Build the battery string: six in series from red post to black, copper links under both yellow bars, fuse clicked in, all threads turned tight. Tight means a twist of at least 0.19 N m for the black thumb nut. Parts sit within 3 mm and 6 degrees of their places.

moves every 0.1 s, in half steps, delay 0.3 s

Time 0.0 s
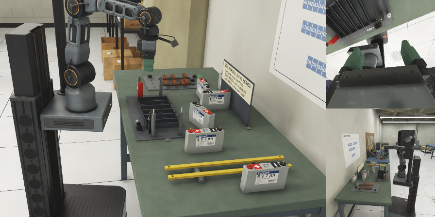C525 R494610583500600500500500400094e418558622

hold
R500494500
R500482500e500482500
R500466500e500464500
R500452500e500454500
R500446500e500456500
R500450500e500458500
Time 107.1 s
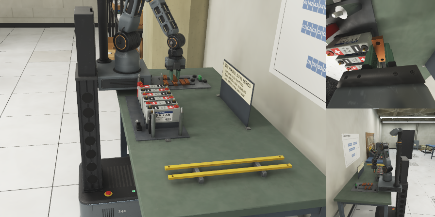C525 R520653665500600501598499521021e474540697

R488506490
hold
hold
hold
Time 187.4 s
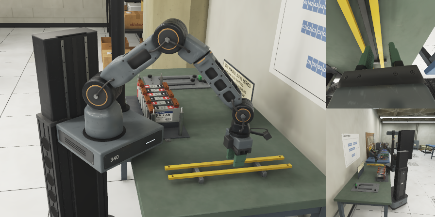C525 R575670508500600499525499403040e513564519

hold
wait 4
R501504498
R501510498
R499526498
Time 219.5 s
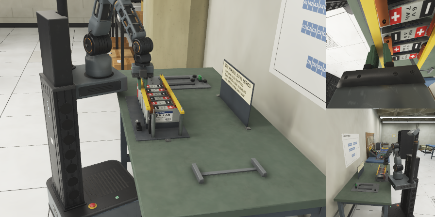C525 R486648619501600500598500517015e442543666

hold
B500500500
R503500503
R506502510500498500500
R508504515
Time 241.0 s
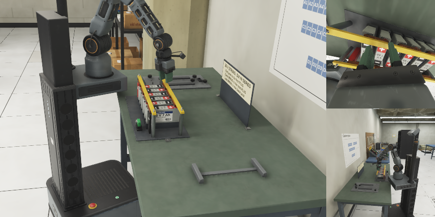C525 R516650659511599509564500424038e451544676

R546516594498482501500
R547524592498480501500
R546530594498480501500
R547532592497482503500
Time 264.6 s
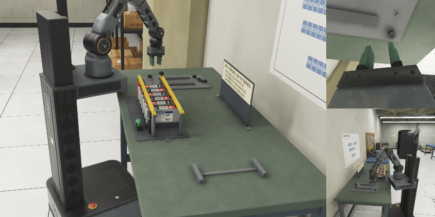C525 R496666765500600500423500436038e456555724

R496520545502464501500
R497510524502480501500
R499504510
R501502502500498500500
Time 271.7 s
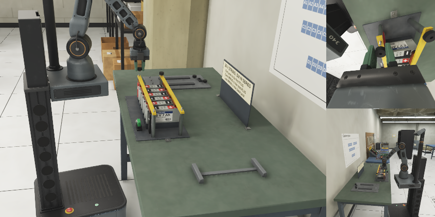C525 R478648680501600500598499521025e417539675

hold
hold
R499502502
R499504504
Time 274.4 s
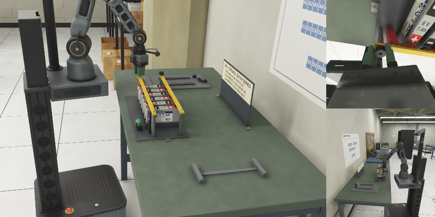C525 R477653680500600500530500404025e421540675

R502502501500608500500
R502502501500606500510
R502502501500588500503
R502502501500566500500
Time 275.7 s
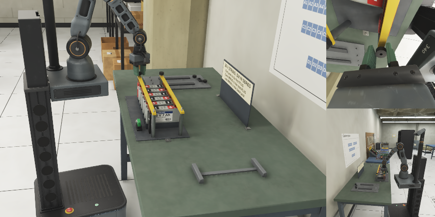C525 R478653680500600500417500444028e422540675

R480502526
R486502504
R500500479
R513500462
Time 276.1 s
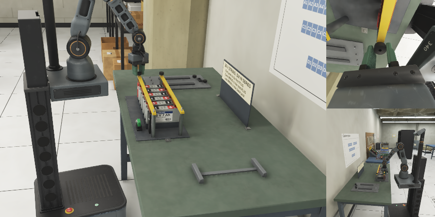C525 R475654684500600500417500444028e420539676

R523500455
R526500458
R521500477
R513498497
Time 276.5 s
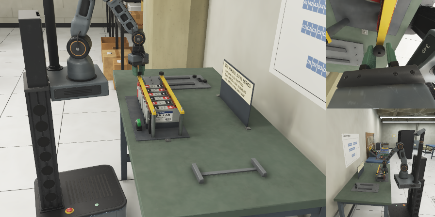C525 R478654679500600500418501443028e422540675

R500500521
R487500538
R479500546
R476500543
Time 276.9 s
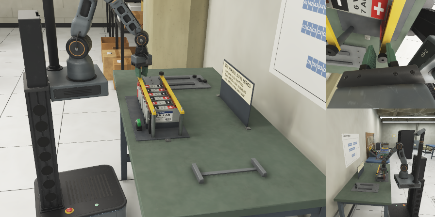C525 R479654678500600500417500444028e424540674

R480500526
R486500504
R500500479
R513498462
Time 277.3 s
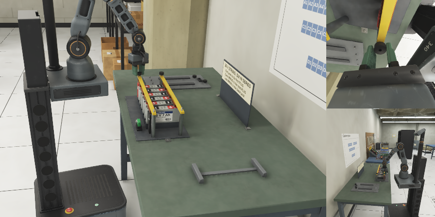C525 R475654684500600500417500444028e420539676

R523498455
R526498458
R522498475
R513500497
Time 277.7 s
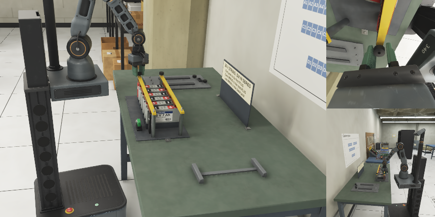C525 R478654679500600500418501443028e422540675

R500500523
R487500538
R479500544
R476500543
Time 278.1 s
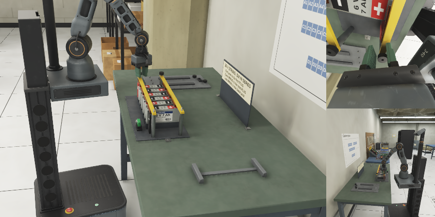C525 R479654678500600500417500444029e424540674

R478500525
R486500504
R500500479
R513500462
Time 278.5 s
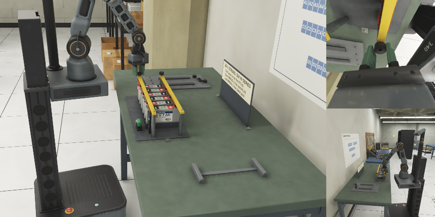C525 R475654684500600500417500444028e420539676

R521500454
R524498457
R522498475
R514500496
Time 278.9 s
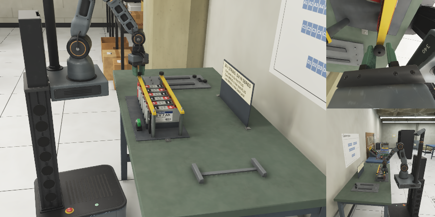C525 R478654679501600501418501443029e422540675

R500500521
R487500538
R479500544
R476500543
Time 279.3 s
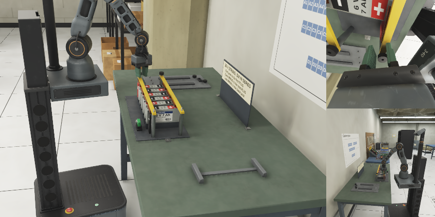C525 R480654677500600500417500444029e424540674

R480500526
R486498504
R500498479
R513500462
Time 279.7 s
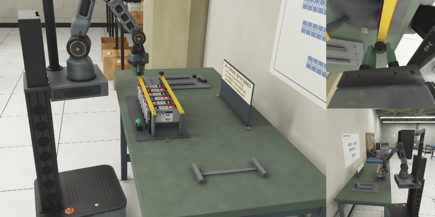C525 R475654684500600500417500444028e420540676

R523502455
R526500458
R522500475
R513500497
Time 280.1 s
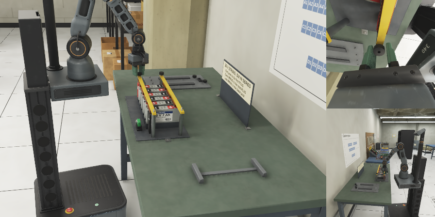C525 R479654678501600501417501444029e422540675

R500500523
R487500538
R479500544
R476500543
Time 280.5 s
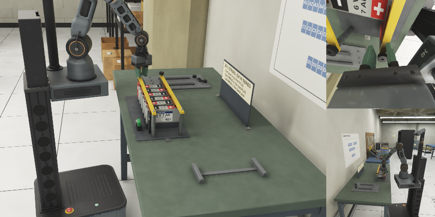C525 R480654677500600500417500444029e424540674

R480500526
R486500504
R500500479
R513498462
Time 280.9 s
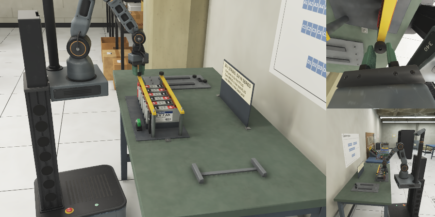C525 R475654684500600500417500444028e420539676

R524500453
R527500454
R524500473
R516500496
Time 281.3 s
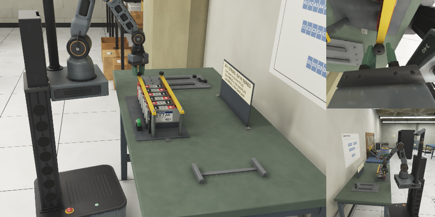C525 R477654679500600501418501443029e422540675

R500500521
R487500538
R477500545
R473500544
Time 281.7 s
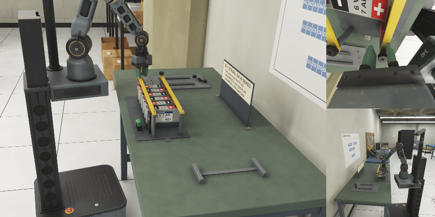C525 R480654677500600500417500443029e424540674

R477500529
R483500508
R498500479
R512500464500500500472
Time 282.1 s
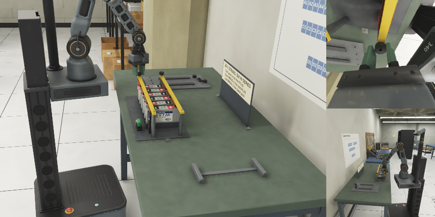C525 R475654684500600500417500444028e420539676

R516500473
R514500487
hold
R504500501
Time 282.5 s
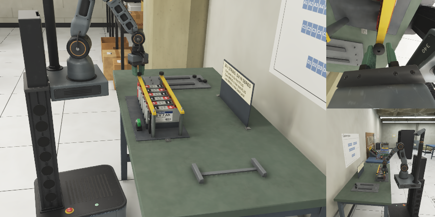C525 R477654680500600500418500443028e421540675

hold
R500500500
hold
hold
R500500500500522500500
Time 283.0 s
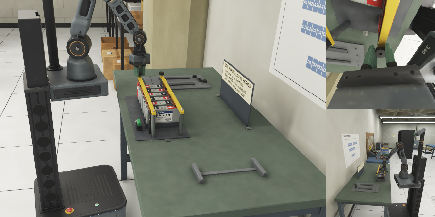C525 R478654680500600500418500443023e422540675

R500500500500546500500
R500500500500574500500
R500500500500594500500
R500500500500604500500
R500500500500608500500
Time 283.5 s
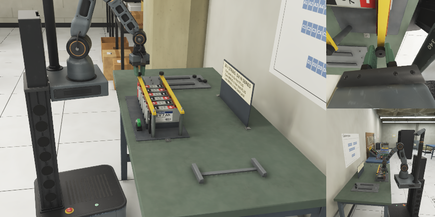C525 R478654680500600500405500469023e422540675

R500500500500610500500
R500500500500606500500
R500500500500588500500
R500500500500564500500
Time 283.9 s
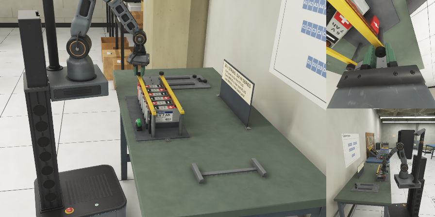C525 R477654680500600500409500541026e422540675

R500500500500534500500
R500500500500514500500
hold
hold
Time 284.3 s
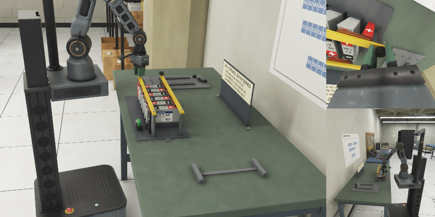C525 R478654680500600500437500578023e422540675

R500500500500528500500
R500500500500552500500
R500500500500558500500
R500500500500550500500
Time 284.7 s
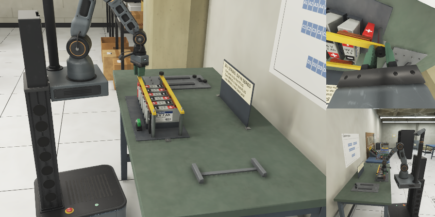C525 R478654680500600500442500582024e422540675

R500500500500532500500
R500500500500516500500
hold
hold
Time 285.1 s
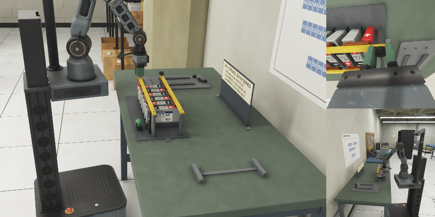C525 R478654680500600500472500596025e422540675

R500500500500502500510
R500500500500502500508
hold
hold
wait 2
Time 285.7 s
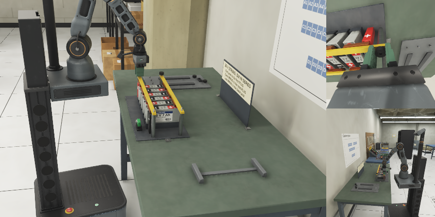C525 R478654680500600500474500597032e422540675

hold
R500496500
R500490500500500500505
R502474501500498500500
R505460505500494500500
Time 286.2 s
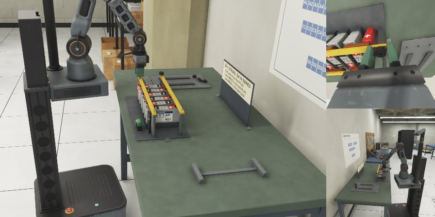C525 R478654680500600500475500597033e422540675

R513452520500484500500
R521454535500474500500
R534470555500460500500
R545492571500446500500
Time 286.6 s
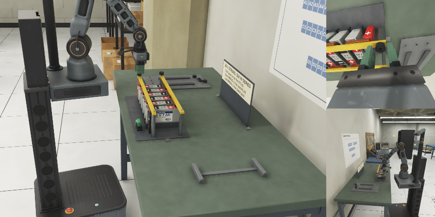C525 R479646682500600500469500595038e417539675

R552514581500438500500
R555526584500436500500
R553534585500434500500
R553538585502434501500
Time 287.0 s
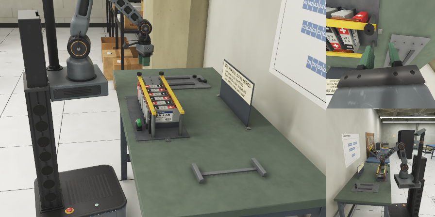C525 R487643696500600500438500578038e423540679

R555540584502434501500
R555540584500436500500
R555540586500436500500
R555542586502434499500
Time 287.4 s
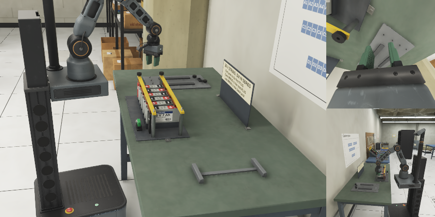C525 R497650712500600500411500546038e438547688

R553542583502434499500
R553540583500434500500
R555540586500434500500
R555540584502436501500
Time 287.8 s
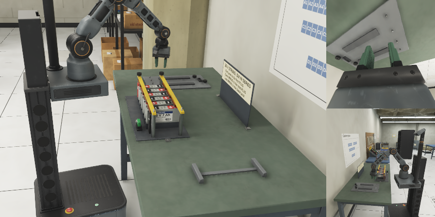C525 R508658730500600500400500500038e449559699

R554540582502438499500
R551538577502440499500
R540532563501452498500
R531524546500464500500
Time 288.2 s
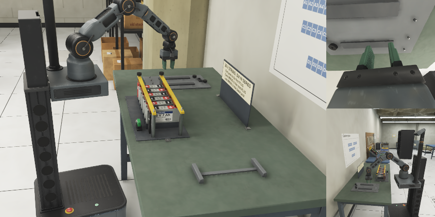C525 R518666749499600499411499454038e459575710

R520514526500478500500
R511506513502490499500
R505502505502496499500
hold
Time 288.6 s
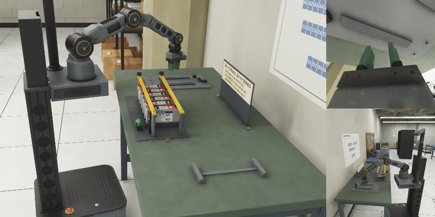C525 R526672761499600499431499428038e463590716

hold
hold
hold
B504500499
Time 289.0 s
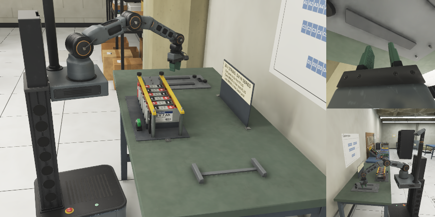C525 R527673762500600500433500426038e463591716

B516500495
B532500490
B545500488
B551500487
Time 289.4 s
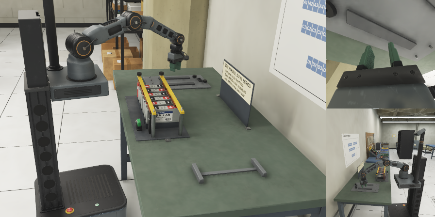C525 R529672762500600500432500426038e466590716

B548500486
B540500488
B525500492
hold
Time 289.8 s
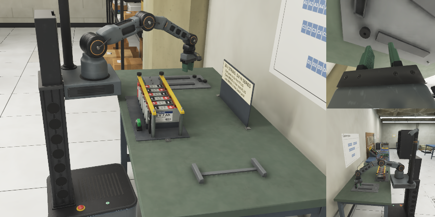C525 R555673763500600500429500430038e486591720

hold
hold
hold
hold
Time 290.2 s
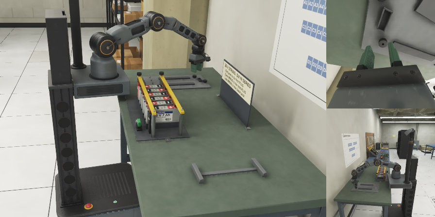C525 R559673763500600500428500430038e493591721

hold
hold
hold
R498504499500498500500
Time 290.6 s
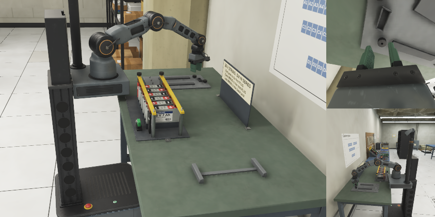C525 R559673763500600500428500430038e493591721

R494508498500496500500
R494522500500496500500
R494532500500496500500
R496538499
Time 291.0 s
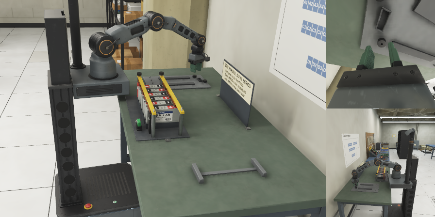C525 R559674762500600500429500429038e493590721

R498534499500498500497
R500522500
R502510501
hold
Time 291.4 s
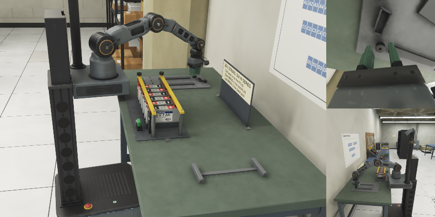C525 R558681762500600500431500428038e494594721

hold
R500500500500500500465
hold
hold
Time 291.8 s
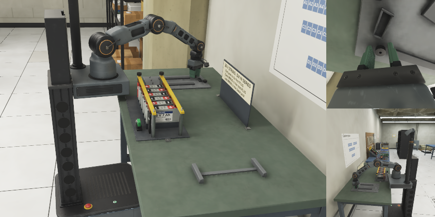C525 R558682762500600500431500428035e494595721

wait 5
R500496500
R500490500
R499474498
R496458491
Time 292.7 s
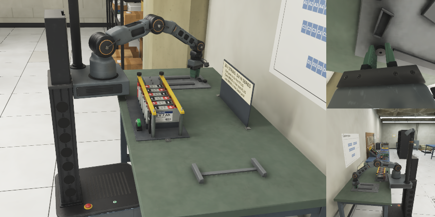C525 R558682762500600500431500428024e494595721

R492446475500496500500
R487444457500490500500
R479450434500484500500
R471460417499480502500
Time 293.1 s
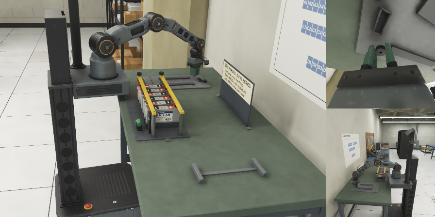C525 R558676761500600500431500427024e492588720

R468470406499480502500
R469474402499478502500
R468476398500476500500
R466476399498476499500
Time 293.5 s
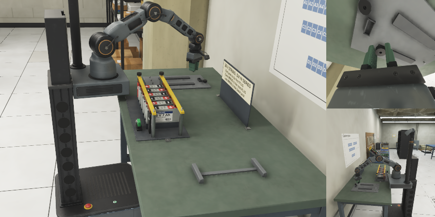C525 R553666746500600501440501420024e488572711

R466476399498478499500
R468476400499478502500
R468476400499478502500
R466476399499476502500
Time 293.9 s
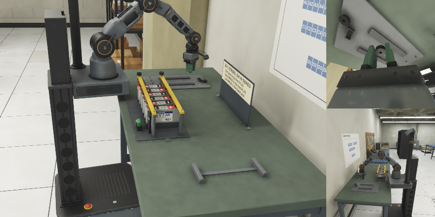C525 R547661725501600500455501411024e481560699

R468476400498476499500
R468476398498478499500
R468476398499478502500
R468476400499476502500
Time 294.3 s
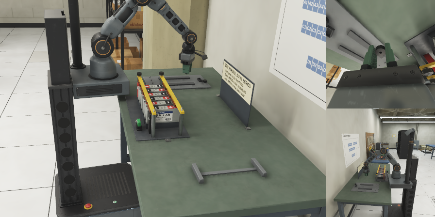C525 R540655701500600501472501404024e474552689

R468476398500476500500
R468476398498478499500
R468476398498478501500
R468476400499476502500
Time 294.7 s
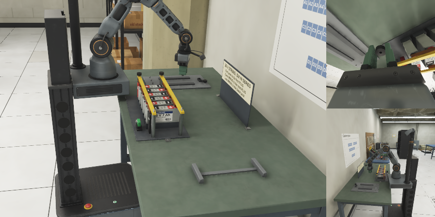C525 R533650679500600501489501401024e467547681

R470478400500476500500
R468480398498478499500
R468484398498478501500
R469488396499476502500
